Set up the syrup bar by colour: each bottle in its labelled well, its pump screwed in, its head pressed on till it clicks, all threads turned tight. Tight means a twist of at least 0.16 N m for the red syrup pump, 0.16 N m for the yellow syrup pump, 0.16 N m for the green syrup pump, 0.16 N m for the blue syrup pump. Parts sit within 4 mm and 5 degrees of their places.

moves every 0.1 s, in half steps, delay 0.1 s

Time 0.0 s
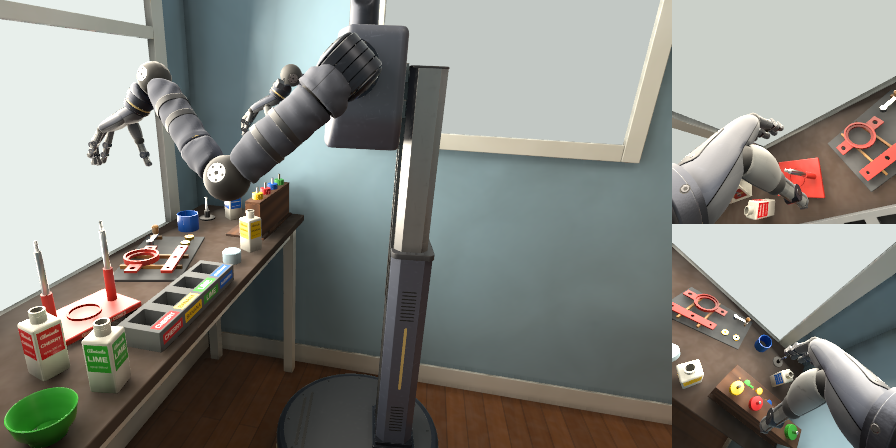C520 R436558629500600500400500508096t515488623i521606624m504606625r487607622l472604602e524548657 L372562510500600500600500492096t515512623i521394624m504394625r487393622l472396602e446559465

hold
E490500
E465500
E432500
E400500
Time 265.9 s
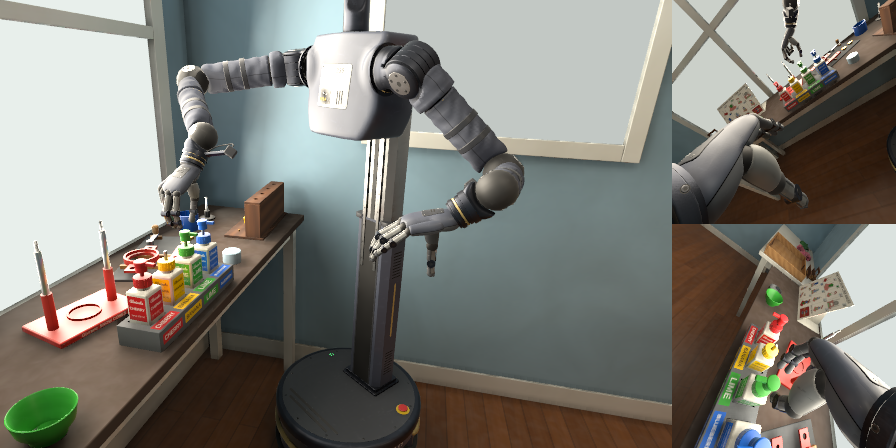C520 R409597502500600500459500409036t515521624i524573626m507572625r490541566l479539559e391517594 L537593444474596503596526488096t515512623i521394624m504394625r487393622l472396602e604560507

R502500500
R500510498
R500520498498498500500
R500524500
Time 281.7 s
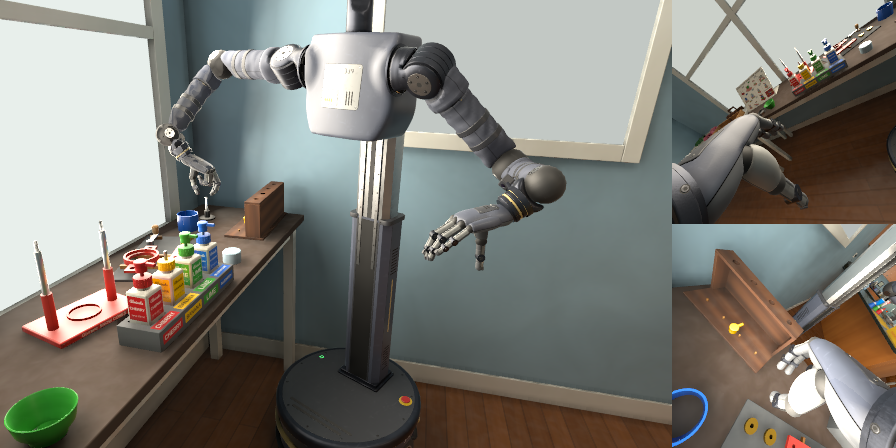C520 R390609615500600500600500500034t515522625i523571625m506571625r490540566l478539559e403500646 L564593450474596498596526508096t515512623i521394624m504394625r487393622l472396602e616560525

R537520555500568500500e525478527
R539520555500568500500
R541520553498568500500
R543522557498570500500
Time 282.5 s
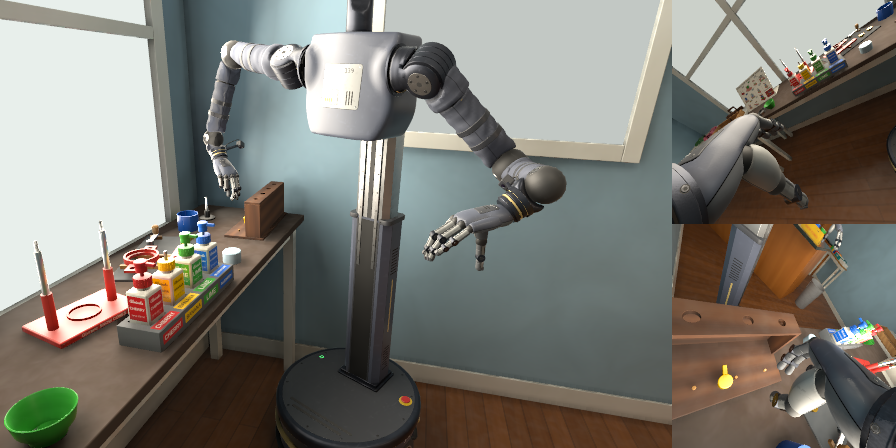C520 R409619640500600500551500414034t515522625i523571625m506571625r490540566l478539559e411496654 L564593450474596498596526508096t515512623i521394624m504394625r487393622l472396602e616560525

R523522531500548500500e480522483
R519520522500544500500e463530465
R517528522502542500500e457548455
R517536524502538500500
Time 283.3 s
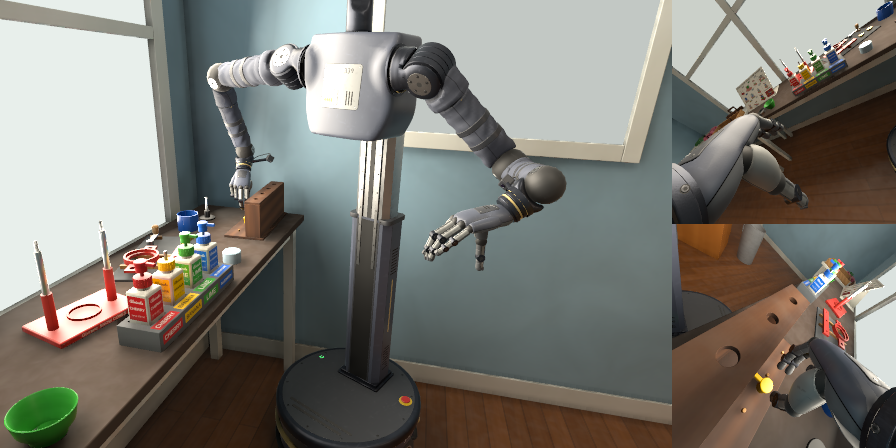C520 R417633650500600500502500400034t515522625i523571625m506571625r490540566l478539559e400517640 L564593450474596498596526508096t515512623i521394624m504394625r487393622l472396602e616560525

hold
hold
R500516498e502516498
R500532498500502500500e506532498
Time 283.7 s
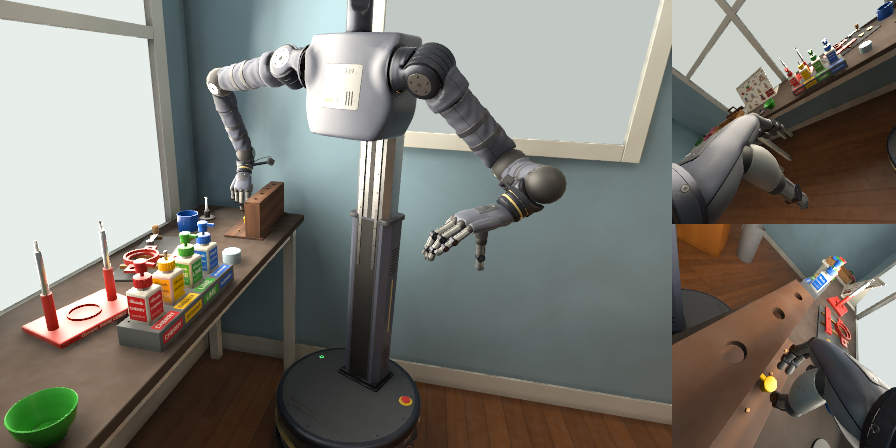C520 R417634650500600500502500400034t515522625i523571625m506571625r490540566l478539559e400519640 L564593450474596498596526508096t515512623i521394624m504394625r487393622l472396602e616560525

R500538500e508538496
R500534500e508534496
R500520500
R500506500
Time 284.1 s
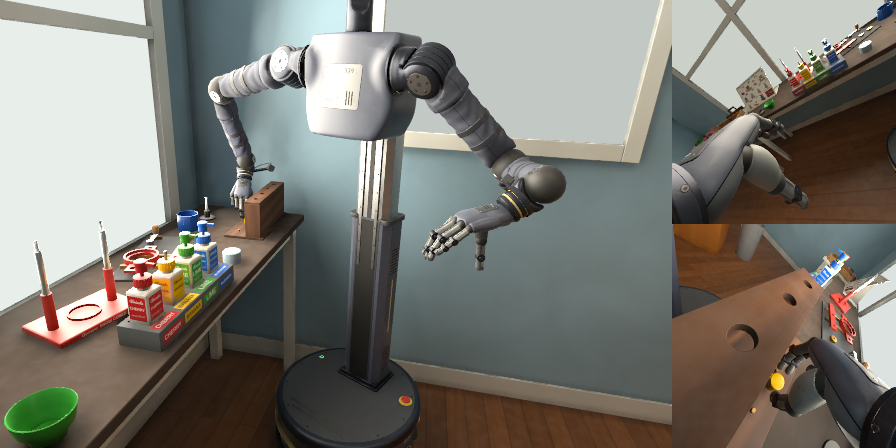C520 R417642650500600500501500400034t515522625i523571625m506571625r490540566l478539559e402526639 L564593450474597498596526508096t515512623i521394624m504394625r487393622l472396602e616560525

hold
hold
Rt500509500i500492500m501493500
Rt500512500i500489500m501489500
Ri500490500m500489500
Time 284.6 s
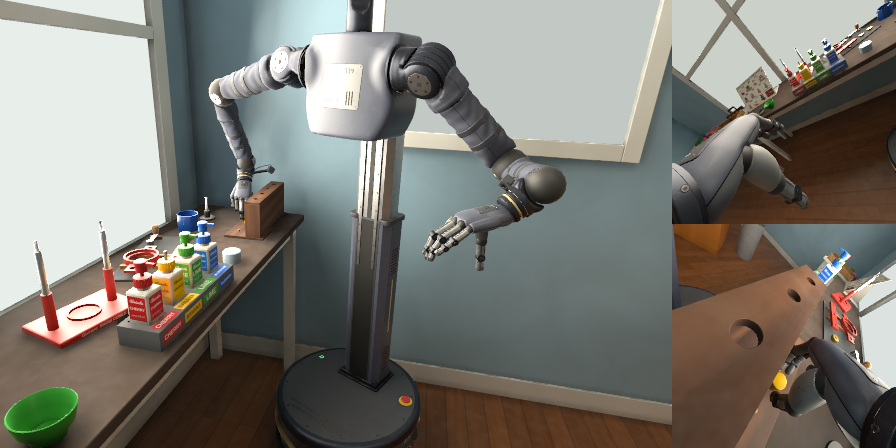C520 R417642650500600500501500400027t515526625i524567625m506568625r490540566l478539559e402526639 L564593450474596498596526508096t515512623i521394624m504394625r487393622l472396602e616560525

Rt501508498i500497499m500498499r500500499
Rt503520493i498493497m499495497r500500497l501500497
Rt504531487i498488495m499490494
R500490500t504528488i498485495r500500497
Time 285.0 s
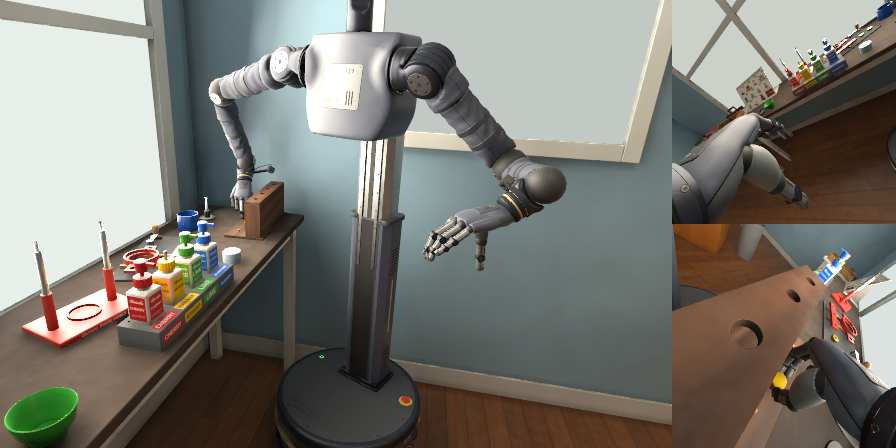C520 R417642650500600500501500400019t515531624i524565626m506564625r490540564l479539558e402526639 L564593450474596498596526508096t515512623i521394624m504394625r487393622l472396602e616560525

R500472500t503528488i498481494m500485494r500500497l501500498
R500460500t503527489l501501498e500450520
R500456500r500500497l501501498e503448522
R500464500i496483494r500500497l500500498e502456514
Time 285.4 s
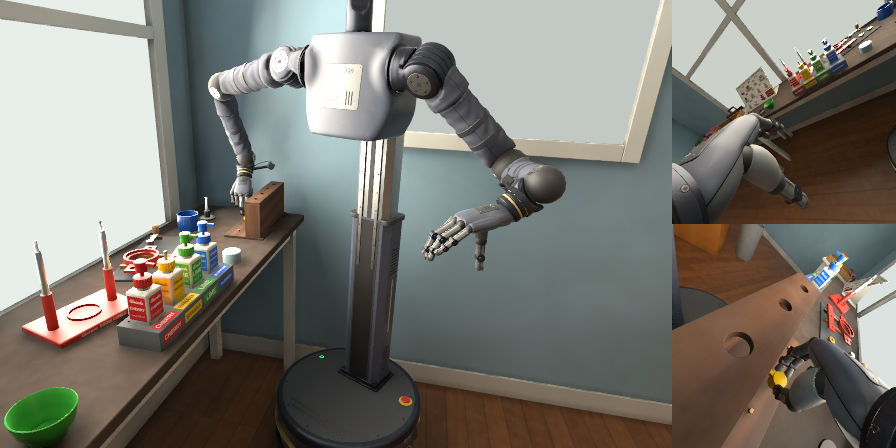C520 R417635650500600500501500400017t514532624i525564626m507564625r490540561l479540555e402517643 L564593450474596498596526508096t515512623i521394624m504394625r487393622l472396602e616560525

hold
Rr500501497l500500498
hold
hold
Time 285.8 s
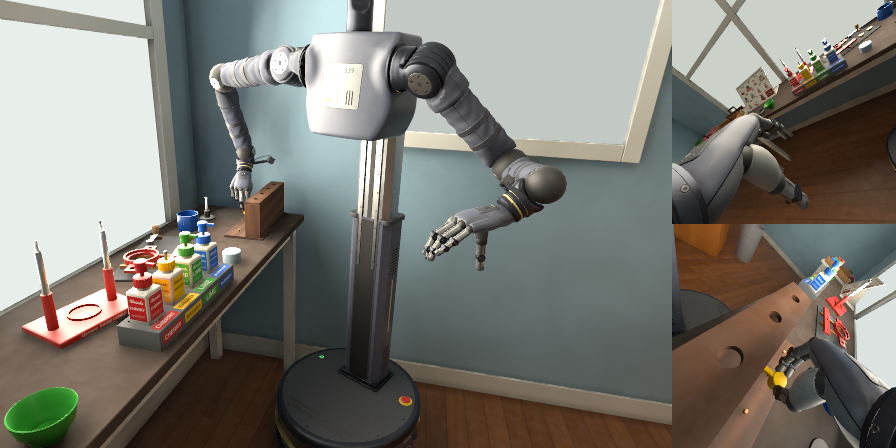C520 R417633650500600500501500400017t514532624i524564626m507564625r490540558l479540553e402514643 L564593450474596498596526508096t515512623i521394624m504394625r487393622l472396602e616560525

R498478498t505528488r500501499l500501499
R492456490
R469444465
R444444435r499501499l500501499
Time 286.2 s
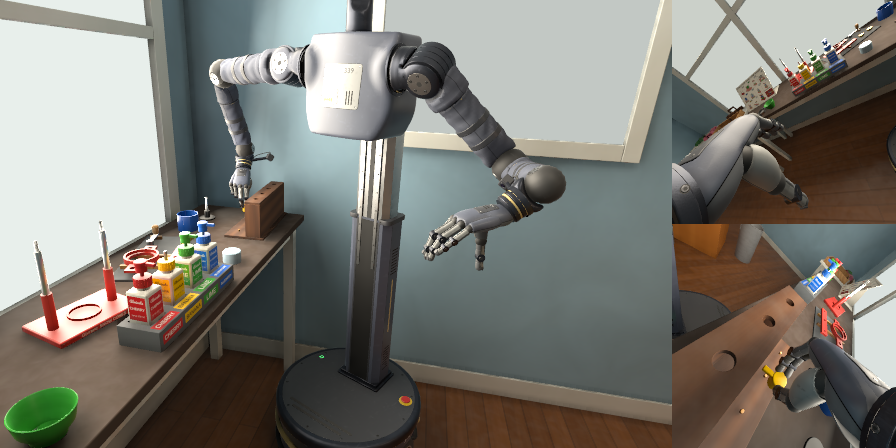C520 R415627648500600500501500400017t515532624i524564626m507564625r490541557l478541552e402504645 L564593450474596498596526508096t515512623i521394624m504394625r487393622l472396602e616560525

R426456420500500498500
R418470410
R414478406
R416482404498502500500
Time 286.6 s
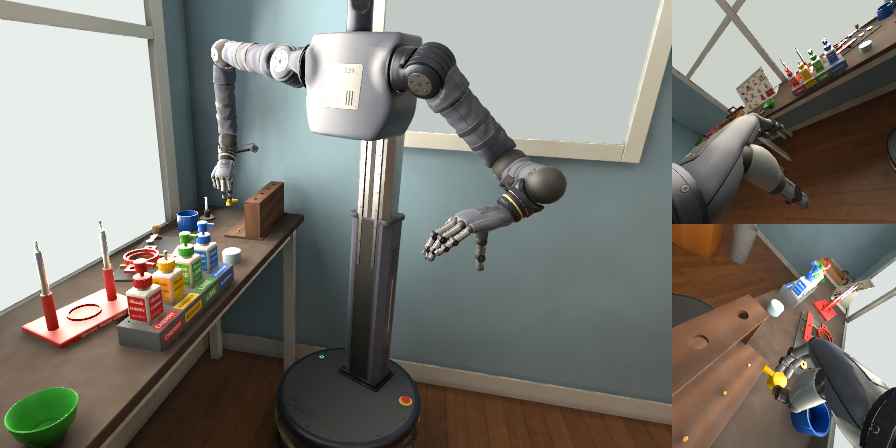C520 R399618630500600500501500400017t515532624i524564626m507564625r490542556l478542551e404492646 L564593450474596498596526508096t515512623i521394624m504394625r487393622l472396602e616560525

R422484400
R427482396500502500500
R435480392
R445480387
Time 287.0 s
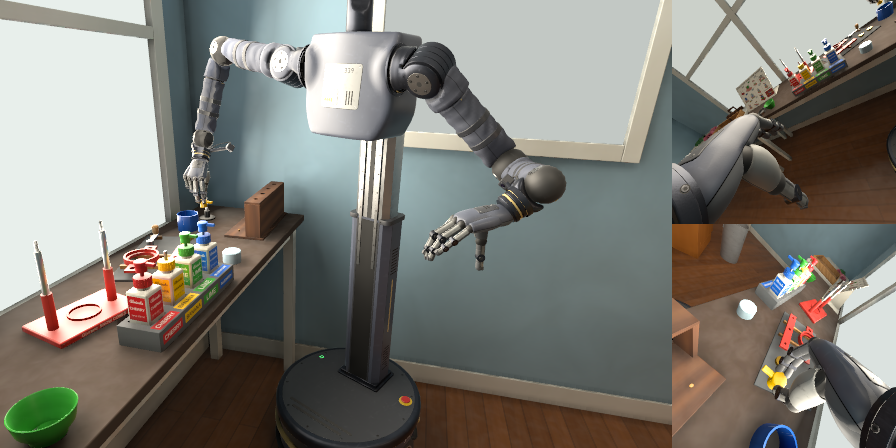C520 R382614608501600500500500400017t515532624i524564626m507564625r490542556l478542551e402493644 L564593450474596498596526508096t515512623i521394624m504394625r487393622l472396602e616560525

R455480381
R461480381498502500500
R471482391
R482482402
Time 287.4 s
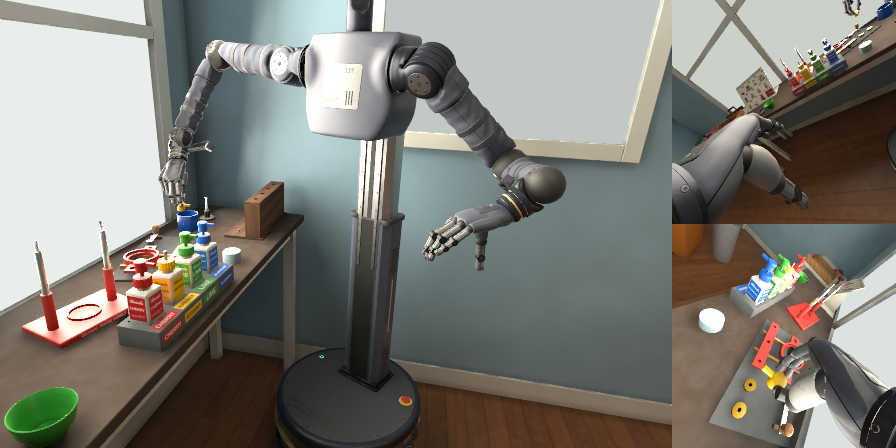C520 R373610584501600500499500400017t515532624i524564626m507564625r490542556l478542551e399498641 L564593450474597498596526508096t515512623i521394624m504394625r487393622l472396602e616560525

R488484408
R494484410
R496484412500502500500
R498484406
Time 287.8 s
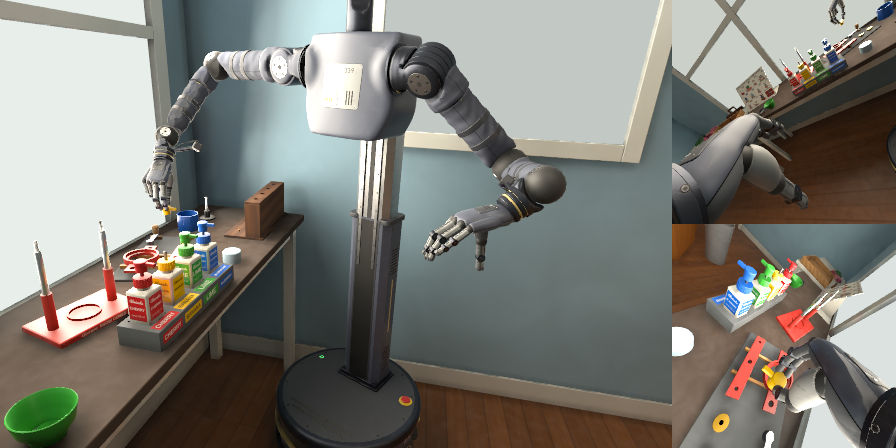C520 R371607564501600500499500400017t515532624i524564626m507564625r490542556l478542551e399510640 L564593450474597498596526508096t515512623i521394624m504394625r487393622l472396602e616560525

R503484392
R513482380
R523480375500502500500
R531480377
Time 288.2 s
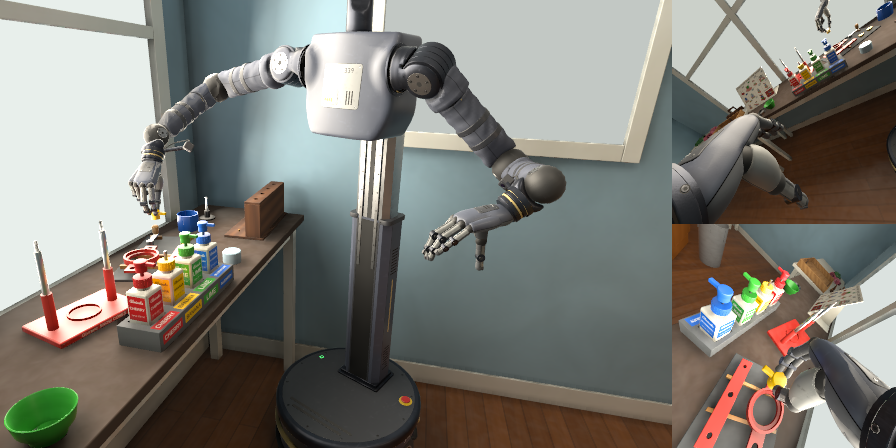C520 R373603540501600500498500400017t515532624i524564626m507564625r490542556l478542551e397529631 L563593450474597498596526508096t515512623i521394624m504394625r487393622l472396602e616560525

R541482381
R551482385500502502500
R559482389e506566414
R565482390e532596405
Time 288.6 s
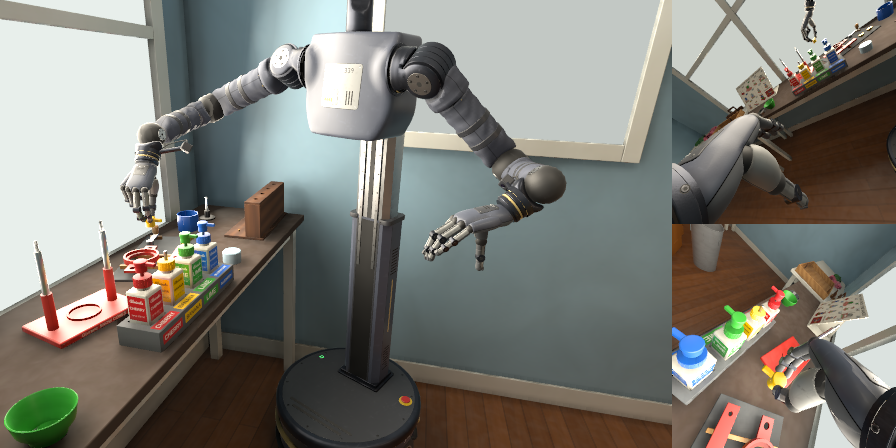C520 R382599514501600500497500400017t515532624i524564626m507564625r490542556l478542551e397543613 L564593450474597498596526508096t515512623i521394624m504394625r487393622l472396602e616560525

R569482392e561616392
R570486398500502500500t506528488i497482493m499486493r500501500e575606384
R568490400e573576384
R560500415e560548403
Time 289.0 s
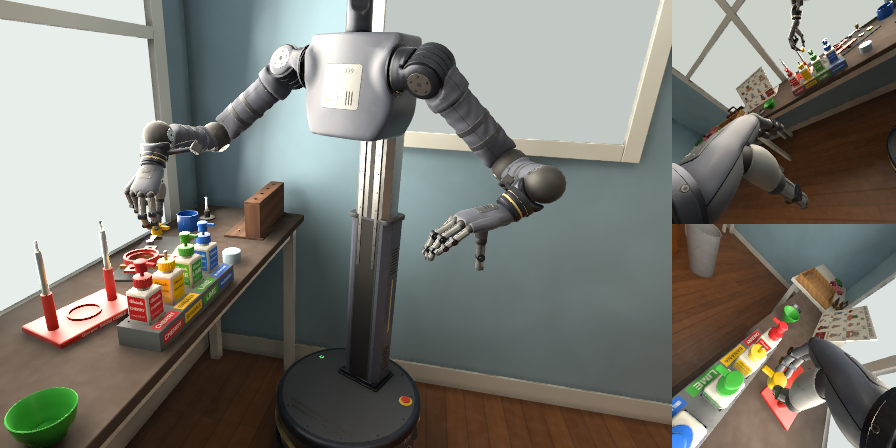C520 R397596491501600500496500400017t515532624i524564625m506563625r490542556l478542551e411565589 L564593450474597498596526508096t515512623i521394624m504394625r487393622l472396602e616560525

R539516445e539526441
R519524474
R506514492
hold
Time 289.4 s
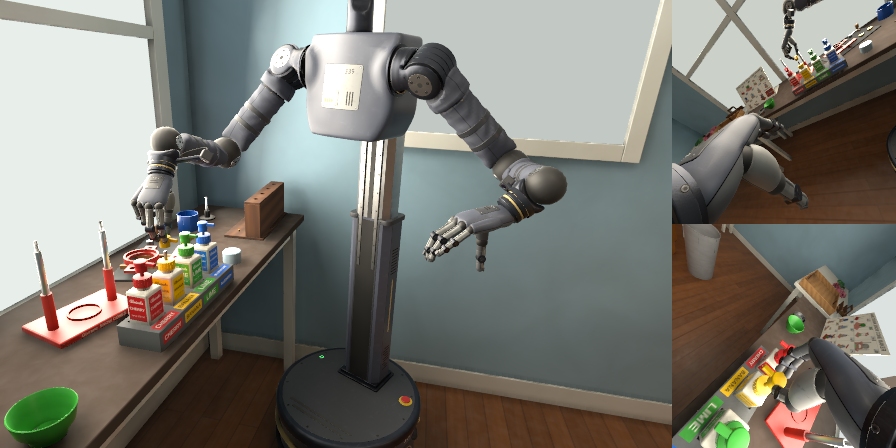C520 R404599480501600500496500400017t516531624i524564625m506563625r490543556l478542551e417568580 L564593450474596498596526508096t515512623i521394624m504394625r487393622l472396602e616560525

R500500500
hold
Rt503529488m499487494
hold
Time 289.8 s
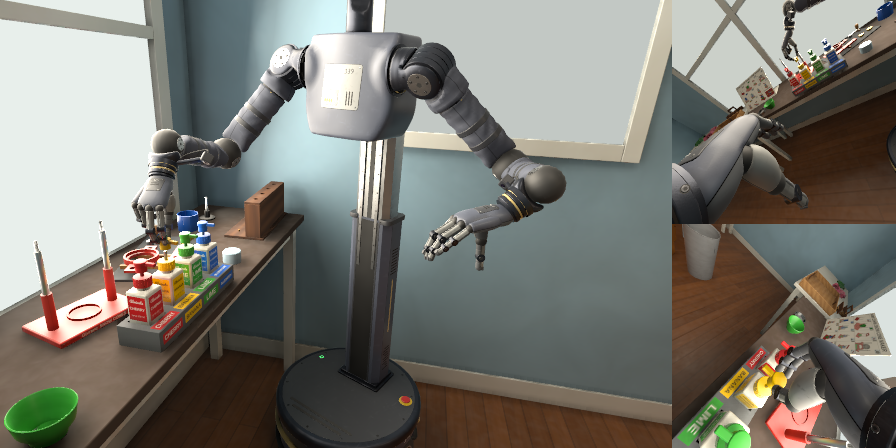C520 R404599480501600500496500400017t516531624i524564625m506563625r490543556l478542551e417568580 L564593450474596498596526508096t515512623i521394624m504394625r487393622l472396602e616560525

R498502502
R498506502
R500510502502498500500
R500512500
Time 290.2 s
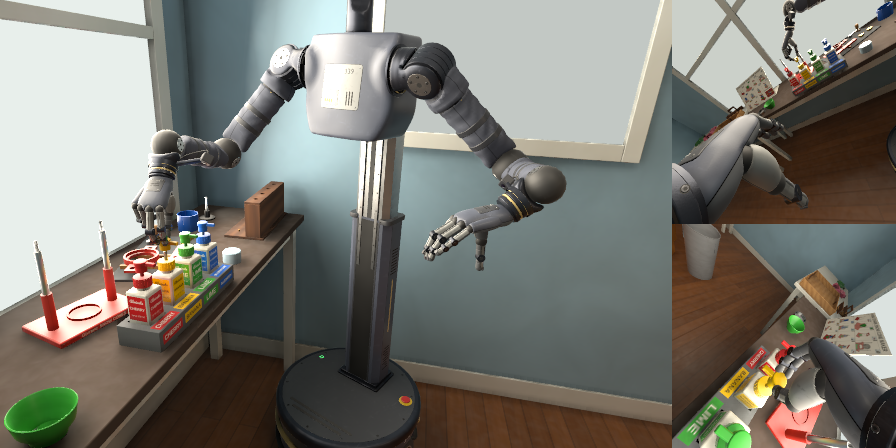C520 R404600481501600501497501400017t515531624i524564625m506563625r490543556l478542551e417568581 L564593450474596498596526508096t515512623i521394624m504394625r487393622l472396602e616560525

R500512498500500500500
R500512500
hold
R500508502
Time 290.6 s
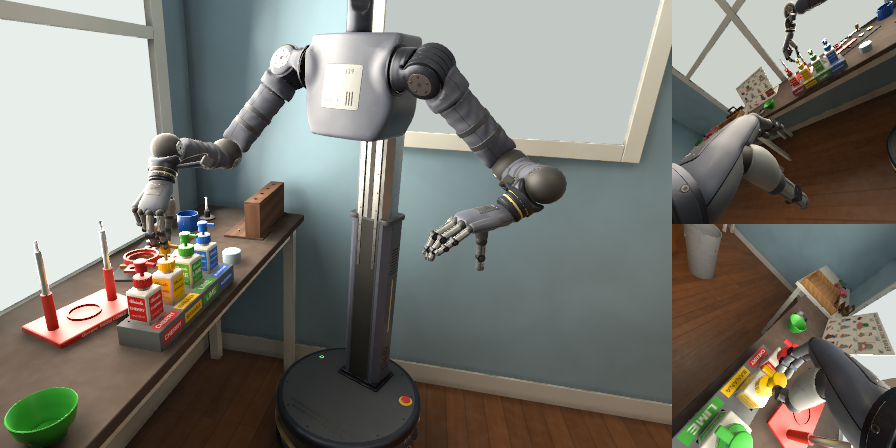C520 R404601480501600500497500400017t515531624i524564625m506563624r490543556l478542551e417569581 L564593450474596498596526508096t515512623i521394624m504394625r487393622l472396602e616560525

hold
hold
R500512502
R500518502
R500520502
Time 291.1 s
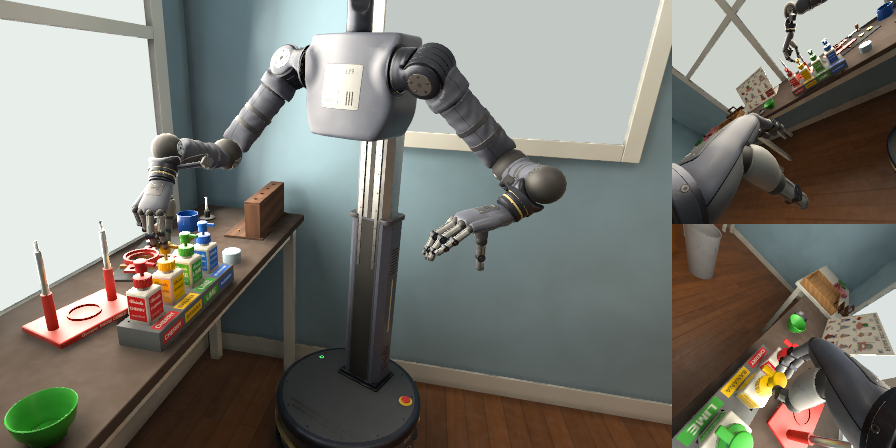C520 R404602480501600500497500400017t515531624i524564625m506563624r490543556l478542551e417569581 L564593450474596498596526508096t515512623i521394624m504394625r487393622l472396602e616560525

R498522502
R498522502
hold
hold
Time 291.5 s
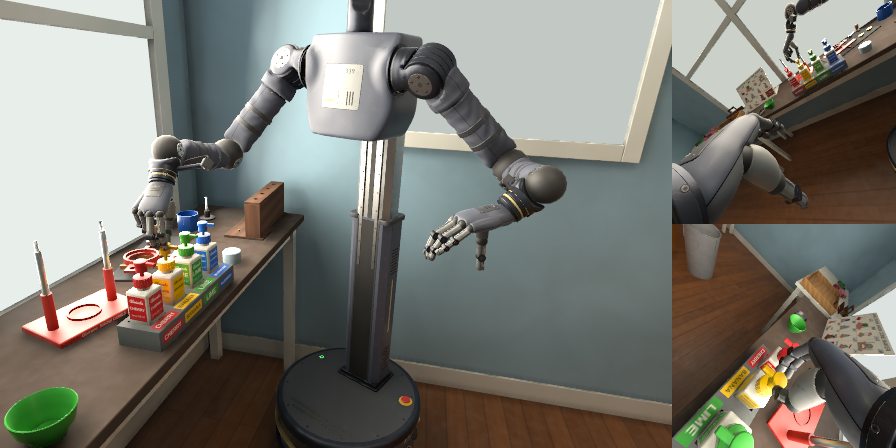C520 R404602480501600499497499400017t515531624i524564625m506563624r490543556l478542551e417569581 L564593450474596498596526508096t515512623i521394624m504394625r487393622l472396602e616560525

R500526502t504531487i497481493m500487494
R500532504
R498538504t504533486i497484494
R498542504
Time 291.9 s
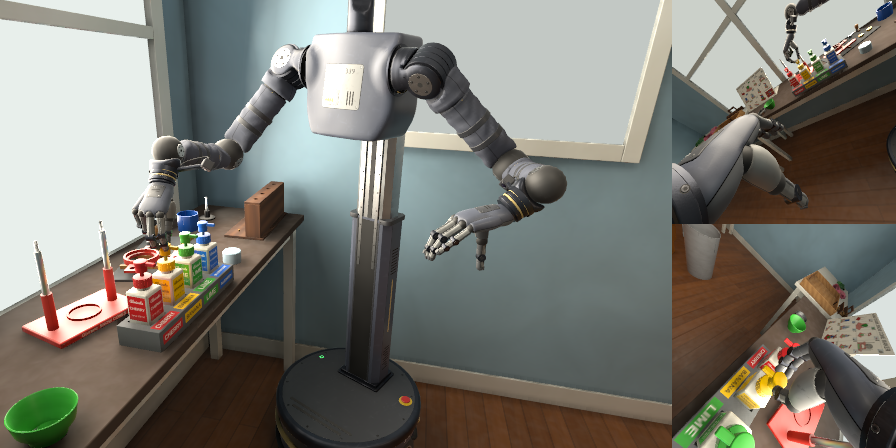C520 R404603480500600499497499400017t514531624i525563625m506563624r490543556l478542551e418569581 L564593450474596497596527508096t515512623i521394624m504394625r487393622l472396602e616560525

hold
hold
R500516502t503525491i497488496m500489496
R502500502t501509498i499496499m500496499
R500500500t500499500i500501500m500501500
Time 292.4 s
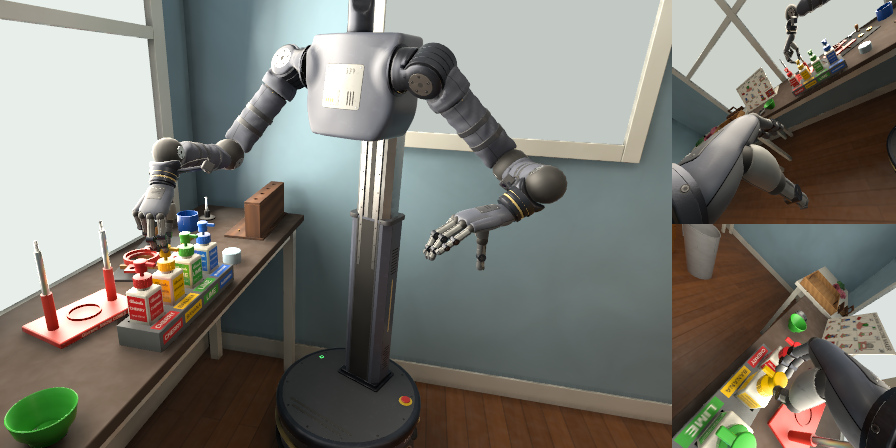C520 R404604480501600500497500400018t514531624i524564625m506563624r490543556l478542551e418569581 L564593450474596498596526508096t515512623i521394624m504394625r487393622l472396602e616560525

R500496500t500498500i501502500m500502500
R502478502t500497500i500503500m500503500
R502452502t500496500i500504500m500504500
R498422500t501493500i499505500m500506500r500498503l500498504
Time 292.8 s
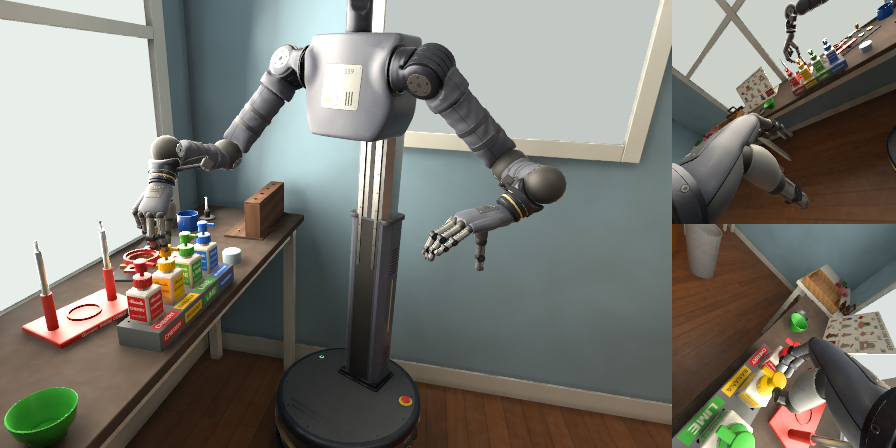C520 R404600480501600501497501400023t514528624i525567625m506566625r490543556l478542551e417568580 L564593450474596498596526508096t515512623i521394624m504394625r487393622l472396602e616560525

R496406500t501495500m500504500r500498506l500499503e493488476
R498418502r500500505l501498506e501494472
R500444502m500501501r500500503l501500503e503496478
R500472500r500500502l500500503
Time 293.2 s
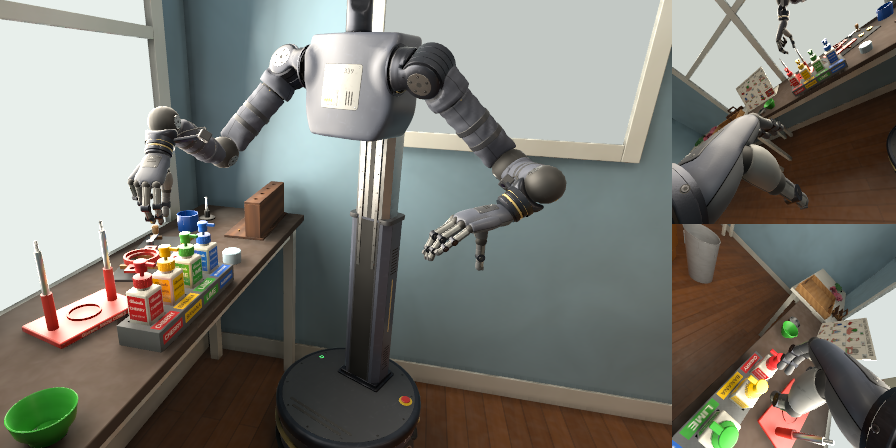C520 R404583481501600500497500400033t515523624i524571625m506571625r490541561l478540556e416566575 L564593450474597498596526508096t515512623i521394624m504394625r487393622l472396602e616560525

R500490500r500500502l500500502
Rr500500502
Rr500500502
Rl501500501
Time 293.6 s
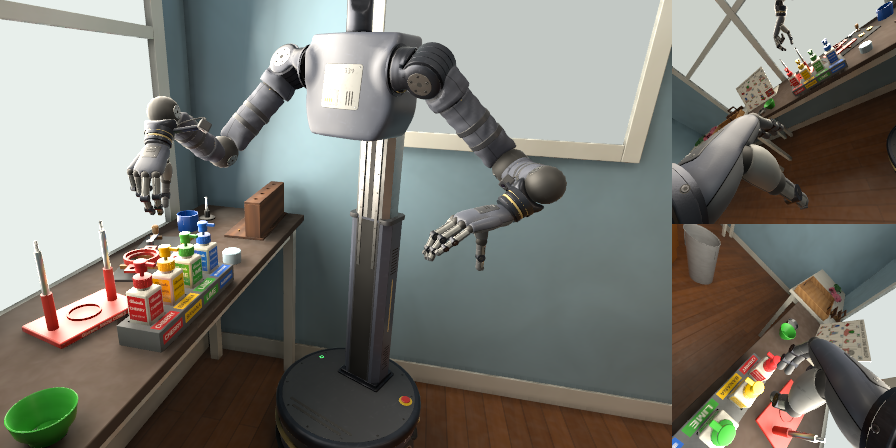C520 R404581481501600500497501400034t515522624i524571625m506571626r490541564l478540558e416566575 L564593450474596498596526508096t515512623i521394624m504394625r487393622l472396602e616560525

Rr500500501
Rr500499501
Rl500499501
Rr500499501
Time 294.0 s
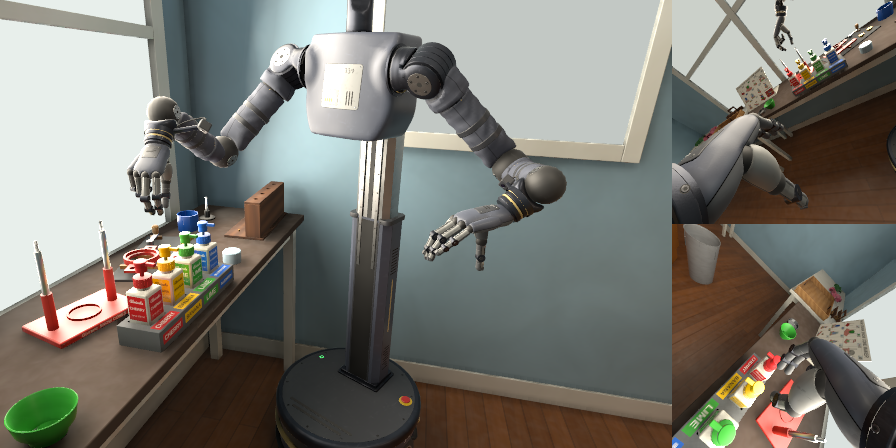C520 R404581481501600501497501400034t515522624i524571625m506571626r490541565l479540559e416566575 L564593450474596498596526508096t515512623i521394624m504394625r487393622l472396602e616560525

hold
hold
hold
hold
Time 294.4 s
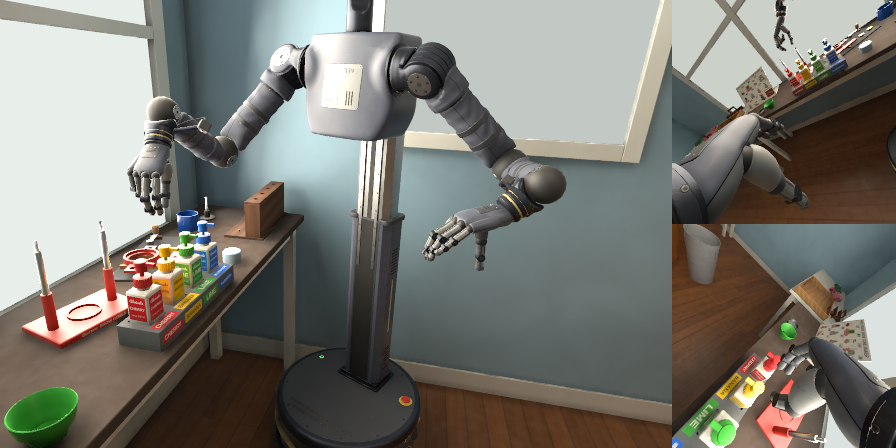C520 R404581481501600501497501400034t515522624i524571625m506571626r490540566l479539560e416566575 L564593450474596498596526508096t515512623i521394624m504394625r487393622l472396602e616560525

done
